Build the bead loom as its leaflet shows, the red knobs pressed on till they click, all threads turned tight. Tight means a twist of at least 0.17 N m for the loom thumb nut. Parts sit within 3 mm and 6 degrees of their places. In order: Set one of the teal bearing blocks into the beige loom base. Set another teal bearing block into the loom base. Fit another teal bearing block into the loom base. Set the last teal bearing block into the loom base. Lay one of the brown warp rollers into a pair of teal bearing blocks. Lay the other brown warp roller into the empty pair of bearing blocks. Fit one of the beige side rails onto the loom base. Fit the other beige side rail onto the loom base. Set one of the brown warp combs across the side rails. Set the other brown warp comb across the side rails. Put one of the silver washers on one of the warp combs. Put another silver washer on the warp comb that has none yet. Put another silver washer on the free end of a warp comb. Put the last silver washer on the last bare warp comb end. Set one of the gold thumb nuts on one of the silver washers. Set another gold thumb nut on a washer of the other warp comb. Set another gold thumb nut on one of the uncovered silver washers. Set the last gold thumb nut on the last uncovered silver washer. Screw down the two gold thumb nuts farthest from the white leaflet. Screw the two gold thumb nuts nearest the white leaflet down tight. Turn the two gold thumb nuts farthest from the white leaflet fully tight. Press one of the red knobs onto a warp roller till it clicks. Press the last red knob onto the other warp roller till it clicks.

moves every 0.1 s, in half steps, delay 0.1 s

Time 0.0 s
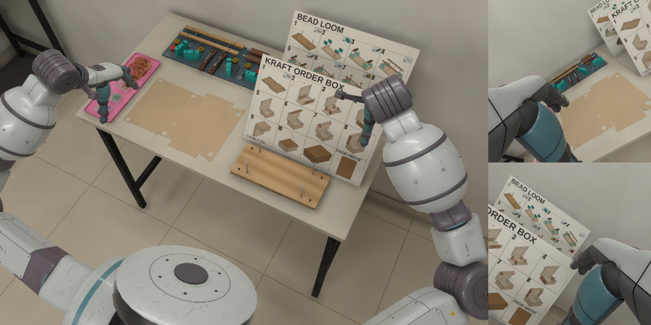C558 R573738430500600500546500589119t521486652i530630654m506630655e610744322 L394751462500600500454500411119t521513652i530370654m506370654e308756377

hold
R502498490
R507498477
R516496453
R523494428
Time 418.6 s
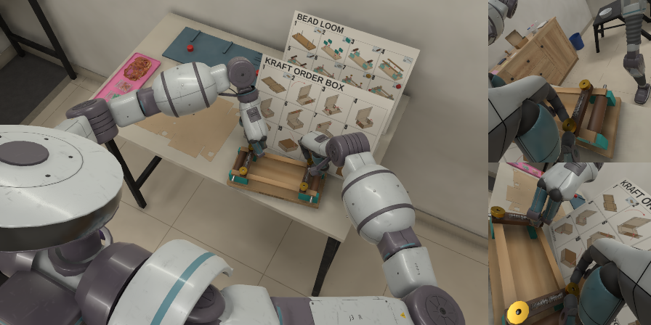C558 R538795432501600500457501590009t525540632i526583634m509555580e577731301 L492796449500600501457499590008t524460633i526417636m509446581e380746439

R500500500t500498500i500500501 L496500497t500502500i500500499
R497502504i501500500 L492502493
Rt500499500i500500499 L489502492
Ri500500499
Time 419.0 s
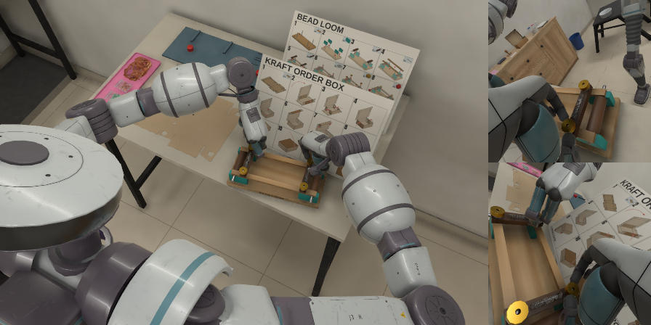C558 R538795432501600500457501590010t524538632i526583635m509555580e576731301 L492796448500600501457499590010t524462633i526417635m509446581e379747439

Ri500499500m500500501 Lt500501500m500500501
Lt500502500m500500502
R500500500t500499500
R500494500 L500494500t500502500i500499500
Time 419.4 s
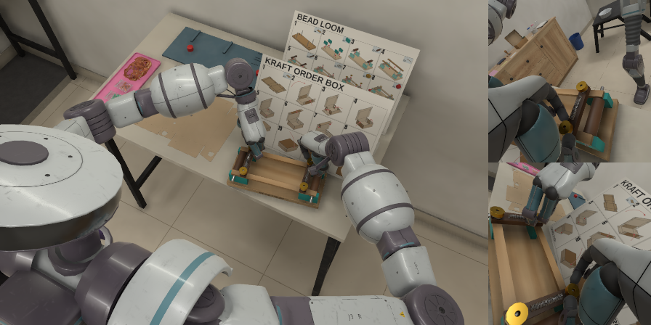C558 R538795433501600500457501590011t524537632i527582634m509555581e576731301 L491796448500600501457499590011t524463632i526417635m509446582e378747439

R498486501500498500500 L500486500500496500500
R500476500500490500500 L500478500500484500500t500502501m500500505
R499470498500480500500t500497500i499501500m500499504 L500474500500468500500t500502501i500500501m500500507
R499468498500470500500t500497501i499501501m500500507 L500476500500454500500m500500507
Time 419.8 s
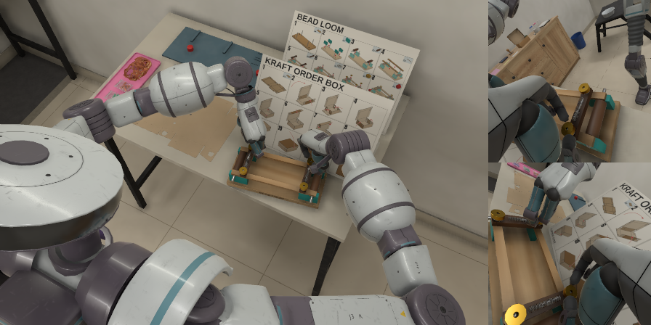C558 R537793433501600500456500590011t524537632i527582634m509555581e577730301 L491795448500600501455499589014t524465633i526416635m509446583e377747439

R498470501500460500500t500497501i499501501m500500508 L500482500500446500500t500501500m500500505
R498476501498454501500m500500506 L497488499499440498500t500501500e443510490
R498480501498454501500i500501500m500500504 L499488498499438498500
R498484501498462501500 L498488501499436498500m499500501
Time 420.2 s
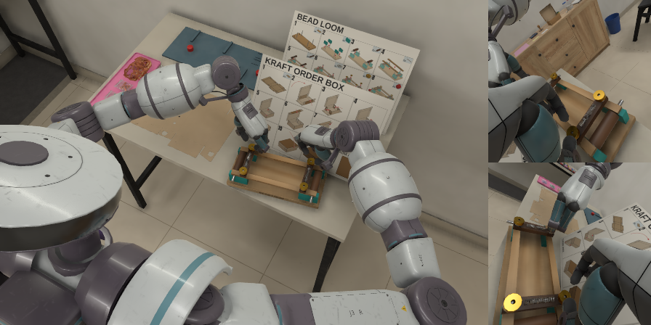C558 R537787433502600501433500574015t524534633i526583635m509554590e577728305 L491790447499600501425498566015t524467633i526416636m509446592e368749438

R497490499498474501500m500500502 L499490498499436498500
R499496498498484501500 L499488498501438497500m500500501
L499488498501442497500
L500490500501454497500
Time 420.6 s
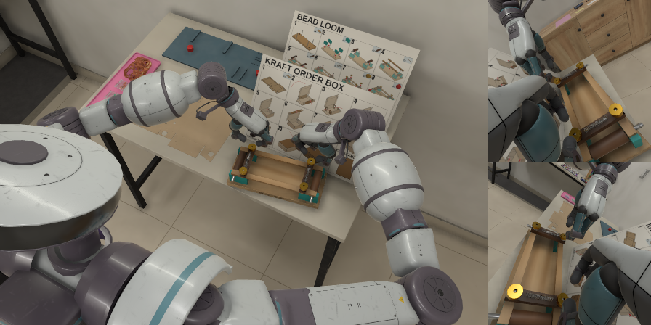C558 R537784433501600500419500559016t524533633i526584635m509554593e576728310 L491788448499600500404499526016t524467633i526416636m508446593e358751435

L500494500500466500500
L501496502500480500500
hold
hold
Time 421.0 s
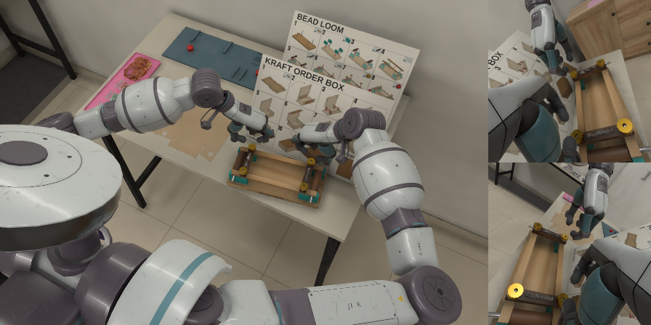C558 R537784433501600500419501558016t524533633i526584635m509554593e576728310 L491786447500600500400500501016t524467633i526416636m509446593e355753433

hold
hold
Lt501504505i500494507m499500506
Lt500517516i501479517m499496527
Lt501532519i503465517m499469551
